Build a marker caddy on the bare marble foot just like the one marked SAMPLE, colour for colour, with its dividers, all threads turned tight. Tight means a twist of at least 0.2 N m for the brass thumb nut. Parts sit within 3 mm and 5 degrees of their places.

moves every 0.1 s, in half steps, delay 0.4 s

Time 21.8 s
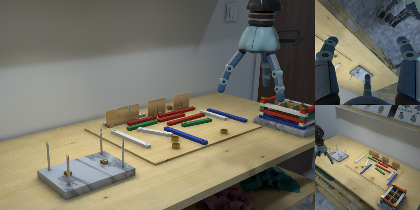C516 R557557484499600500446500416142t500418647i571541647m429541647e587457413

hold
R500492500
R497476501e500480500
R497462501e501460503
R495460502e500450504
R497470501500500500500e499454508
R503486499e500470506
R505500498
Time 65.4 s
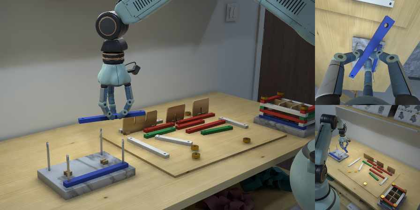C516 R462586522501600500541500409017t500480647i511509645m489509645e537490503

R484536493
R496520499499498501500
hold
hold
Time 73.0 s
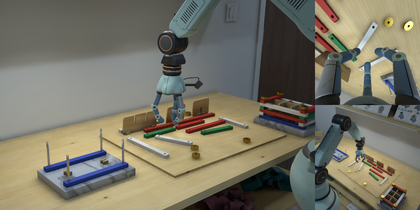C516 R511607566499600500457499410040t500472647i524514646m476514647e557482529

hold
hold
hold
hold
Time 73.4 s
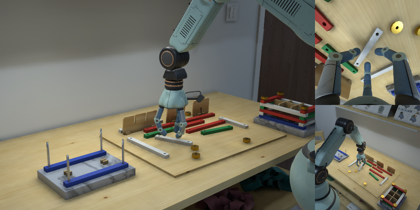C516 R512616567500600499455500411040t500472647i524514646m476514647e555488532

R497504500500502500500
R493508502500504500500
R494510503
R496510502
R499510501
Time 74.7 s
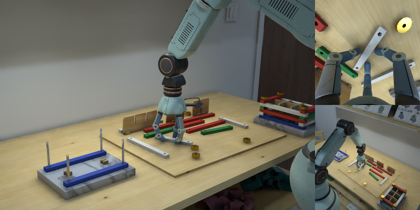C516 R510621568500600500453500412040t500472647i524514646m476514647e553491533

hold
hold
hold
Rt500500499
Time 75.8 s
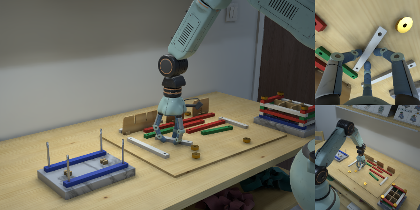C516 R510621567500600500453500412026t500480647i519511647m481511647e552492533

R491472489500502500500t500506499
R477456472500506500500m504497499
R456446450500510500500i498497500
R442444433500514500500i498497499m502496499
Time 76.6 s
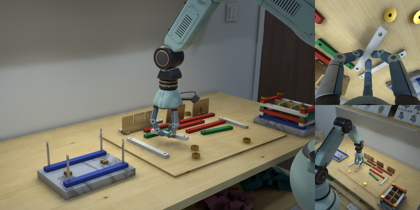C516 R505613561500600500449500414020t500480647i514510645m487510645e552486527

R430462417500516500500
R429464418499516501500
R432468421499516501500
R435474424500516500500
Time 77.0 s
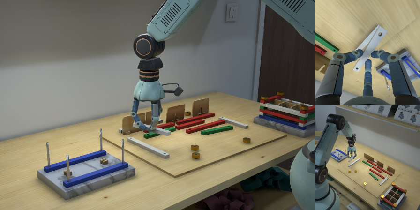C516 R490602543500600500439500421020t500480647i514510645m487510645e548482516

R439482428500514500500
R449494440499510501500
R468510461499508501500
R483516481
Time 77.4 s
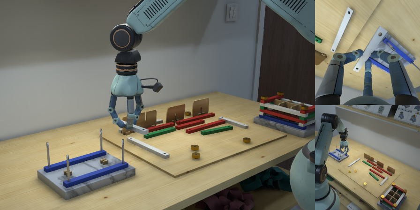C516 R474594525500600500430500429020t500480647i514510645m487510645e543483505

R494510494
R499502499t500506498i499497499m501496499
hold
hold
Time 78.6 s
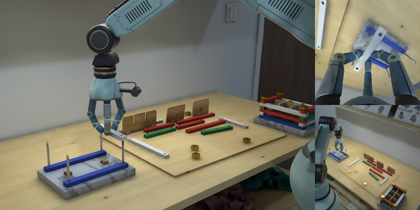C516 R463595515501600500423501436020t500480647i514510645m487510645e536490500

R500510500
R500514500
R500516500
R500514500
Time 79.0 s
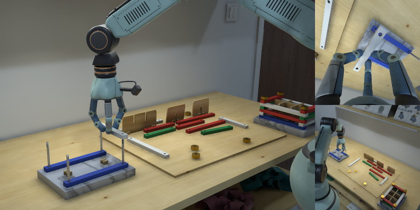C516 R464596519503600500423502436020t500480647i514510645m487510645e536492503

R500508500m502497499
hold
hold
hold
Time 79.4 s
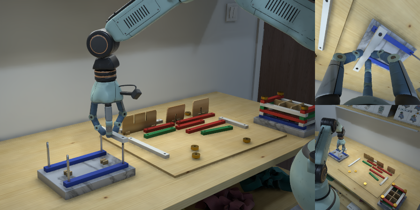C516 R464598519503600500423502436020t500480647i514510645m487510645e535494503

R500500500501500499500
R500502500
R500506500
R500508500
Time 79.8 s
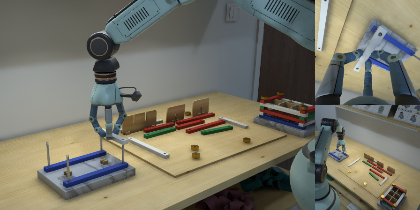C516 R464599519503600500423502436020t500480647i514510645m487510645e535494503

R500508500
R500508500
R500506500
hold
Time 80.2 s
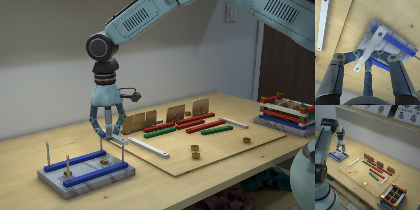C516 R464601519504600500423503436020t500480647i514510645m487510645e534495503

hold
hold
R500520500501500501500
R500542500
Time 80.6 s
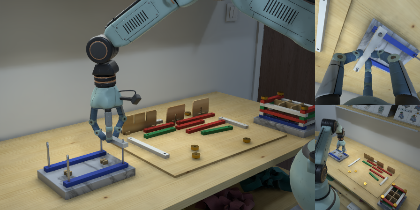C516 R464602519504600500423503436020t500480647i514510645m487510645e534495503

R500552500503500500500
R500548500
R501534499
R500522500
hold
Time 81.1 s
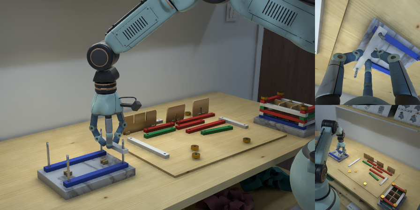C516 R464608520503600501423503436020t500480647i514510645m487510645e533498503

hold
hold
Rt500504498i499498499m501497499
Rt500501500i500499500m500499500
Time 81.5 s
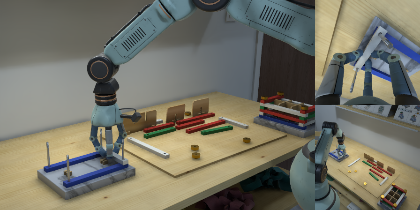C516 R463614519503600502423504436020t500480647i514510645m487510645e530502503

Rt500499500i501501500m499501500
Rt500497500i503502500m497502500
Rt500495500i505503500m495503500
Rt500492500i509504501m490504501
Rt500495500i508502501m492503501
Rm494501501
Rt500500499
hold
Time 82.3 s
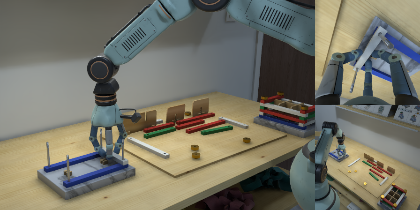C516 R463614519503600502423504436026t500477647i516512645m485512645e530502503

Rm499500500
hold
R500496500
R500476500
R503450503500504500500
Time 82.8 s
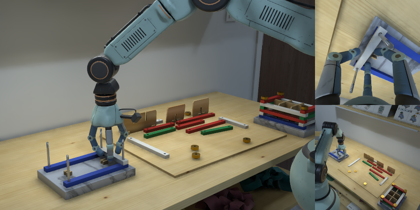C516 R463614519503600502423504436039t500472646i524514646m477514647e530502503

R519430518500516500500
R538424536501530501500
R562444557501550501500
R581476575501568501500
R590496583501576501500
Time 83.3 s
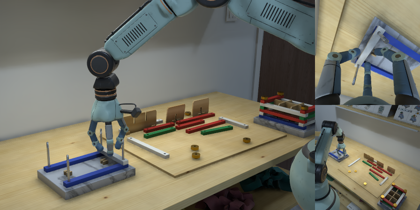C516 R464607520503600502422504438039t500472646i524514646m476514647e534496504

R590502583501574501500
R590504583501574501500
R591504584501576501500
R590504583501574499500
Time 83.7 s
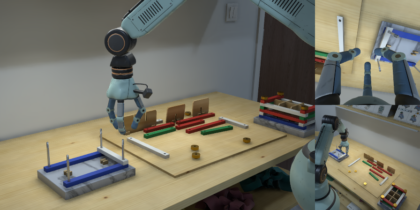C516 R477598531502600502405503469039t500472646i524514646m476514647e542485508

R590504583501574499500
R590506583501576501500
R591504584501576501500
R591504584503576500500
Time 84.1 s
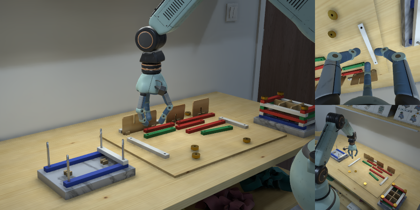C516 R496598550501600501403501526039t500472646i524514646m476514647e552479518

R590504583503574500500
R588506581501574499500
R590506583500574500500
R591506584501576501500
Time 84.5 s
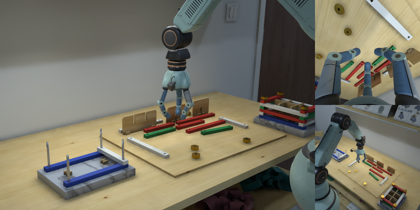C516 R517599568501600501433500575039t500472646i524514646m476514647e562477527

R590504583503574500500
R590504583501574499500
R591506584501576499500
R587512580503572500500
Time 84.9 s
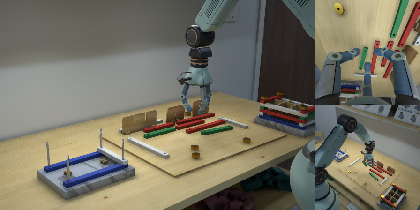C516 R536601587501600500485500599039t500472646i524514646m476514647e572478537

R582520576501568501500
R565540559500554500500
R546558541501538499500
R523558522501520499500
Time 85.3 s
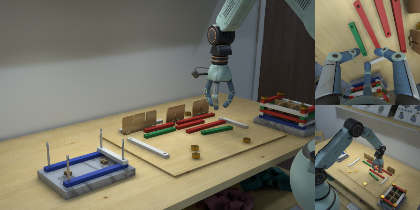C516 R556602605501600500541500591039t500472646i524514646m476514647e581481546

R507546507
R501526501
R500508500503500500500
hold
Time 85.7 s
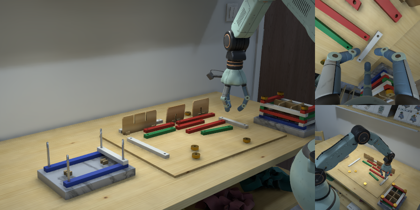C516 R571610619500600499575500566039t500472646i524514646m476514647e588491556

hold
hold
R501502496
R504504493500502500500
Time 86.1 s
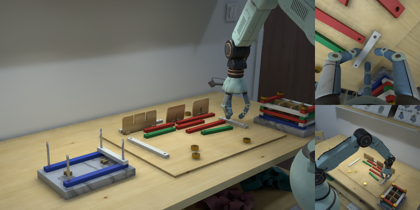C516 R572616620500600500577500564039t500472646i524514646m476514647e588495559

R505506491
R504506493
R503508494
R501510496
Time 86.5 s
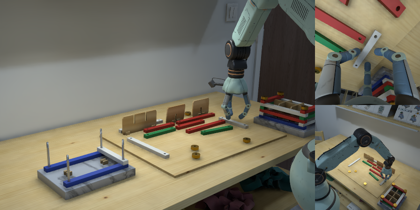C516 R572617619500600500577499564039t500472646i524514646m476514647e588495559

R501512499499502501500
R501512499
R500512500500500500500
R499510499
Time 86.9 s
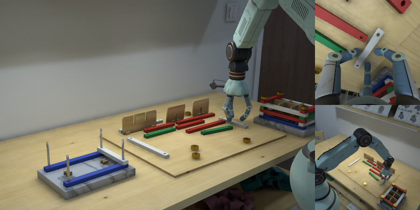C516 R573619618500600500577500563039t500472646i524514646m476514647e588495559

R499510499
R500510500
R501508501
R500500500
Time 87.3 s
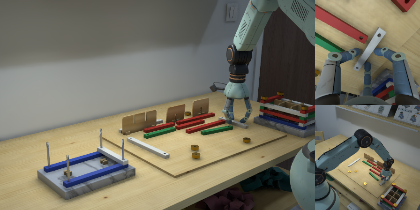C516 R573621618500600500578500563039t500472646i524514646m476514647e588496559

Ri501501501
hold
hold
hold
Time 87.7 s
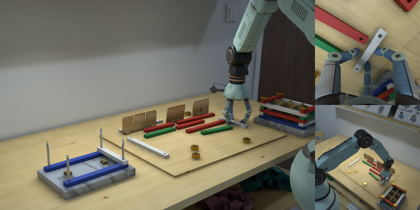C516 R573622617500600500578500563039t500472646i524513646m476514646e588497560

hold
Rt500510500i491495500m509495500
Rt500511500i490494500m510494500
Rt500511500i490494500m510494500
Rt500501499i496498498m503498498
Rt500503498i495497497m503497497
Rm501497498
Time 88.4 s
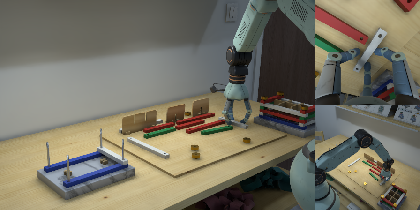C516 R573622617500600500578500563038t500473646i523513647m477513647e588497560

R499490499t500508498i496496499m504496499
R494468494t500507498
R475454479
R447456455i498495499m503495499
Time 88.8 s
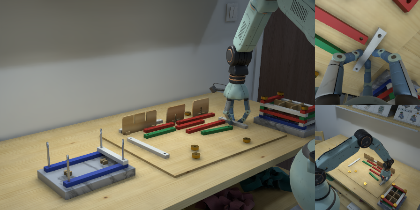C516 R573622617500600500578500563023t500479646i516510646m485510645e588497560

R424466435t500506498i495496498m504496498
R415474427
R411480423
R409482421
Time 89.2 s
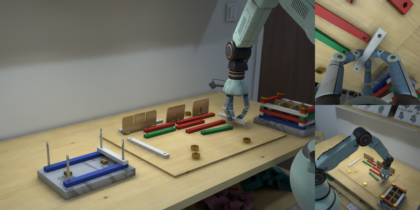C516 R571616615500600500578500563021t500480647i515510647m486510646e587492557

R409482421i500496499m501496499
R409482421
R411482423i498496498m502496498
R409482421
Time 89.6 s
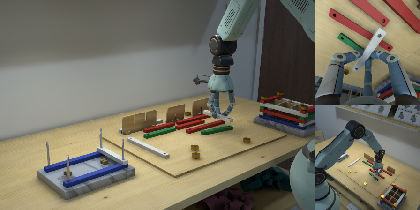C516 R553610600500600501578500563018t500480647i512510646m488510646e578484547

R411484423499498501500
R408484423
R409482424
R411482423
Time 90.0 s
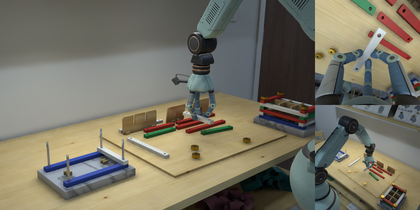C516 R533606583500600500578500563018t500480647i512509646m488510646e568479536

R409482421
R409484421
R409484424
R412484424
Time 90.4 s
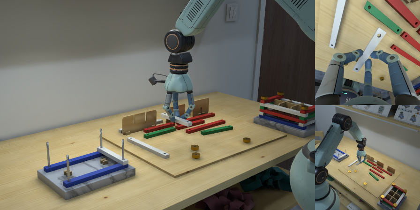C516 R513602566500600500577500564018t500479647i512509645m488509645e560478527

R411482423500500500500
R411484423
R409482424
R411484423
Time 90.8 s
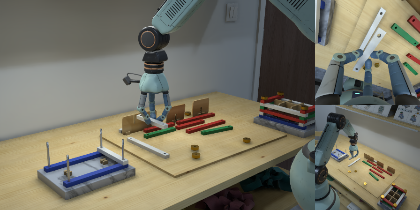C516 R493598548500600500577500564018t500479647i512509645m488509645e551480517

R411484423499498501500
R412484424
R412486424
R416490428
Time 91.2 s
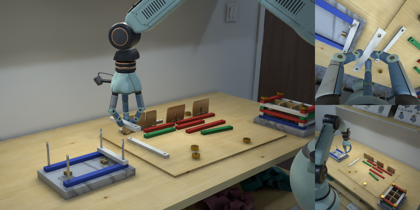C516 R470593529500600500577500564018t500479647i512509645m488509645e540488506

R421496433
R425502437
R438510449
R461522468500500503500
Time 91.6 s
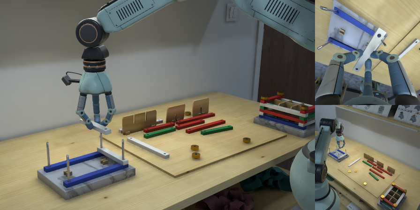C516 R453590514500600500577500564018t500479647i512509645m488509645e532497500

R480524483
R491512495500500503500i499497499m501496499
hold
hold
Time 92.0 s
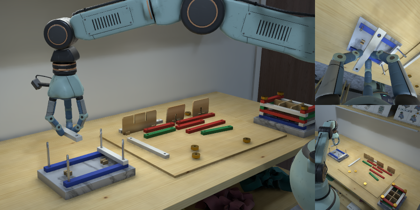C516 R438590500501600500577500564018t500479647i512509645m488509645e523517492

R498502487499500504500
R498506476497500506500
R499506472497500506500
R499506477496500504500
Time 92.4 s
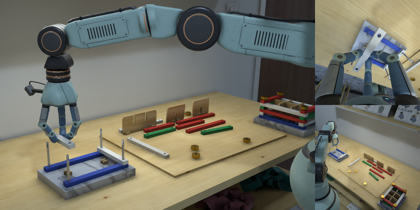C516 R435594498499600500577501564018t500479647i512509645m488509645e522523490

R498506487
R500506497
R500510500
R500514500
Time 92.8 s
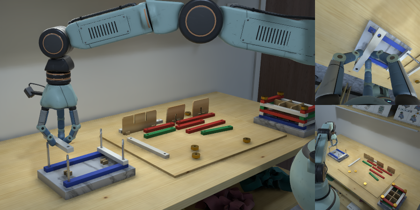C516 R435595494496600498577504564018t500479647i512509645m488509645e522518489

R500516500
R500514500
hold
hold
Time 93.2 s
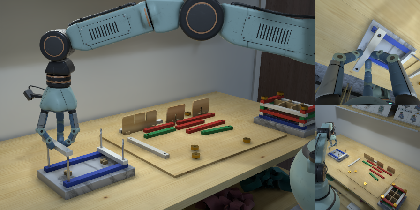C516 R434596492495600497577506564018t500479647i512509645m488509645e523518489

R500500500
hold
hold
R500502500
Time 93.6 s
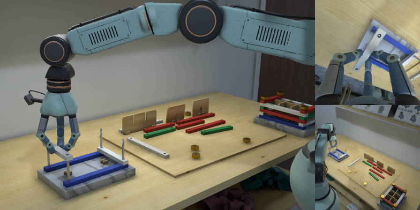C516 R434599492495600497577506564018t500479647i512509645m488509645e522519489

R500504500
R500508500
R500508500
R500508500
R500506500
R500504500
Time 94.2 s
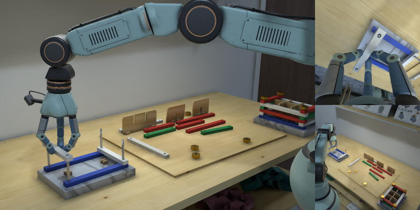C516 R434600492495600497577506564018t500479647i512509645m488509645e522519489

hold
hold
hold
R500522500
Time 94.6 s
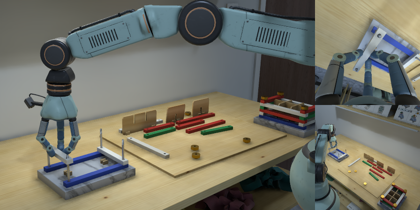C516 R434601492495600497577506564018t500479647i512509645m488509645e522520489

R500544500
R500552500
R500546500
R500536500
R499520501
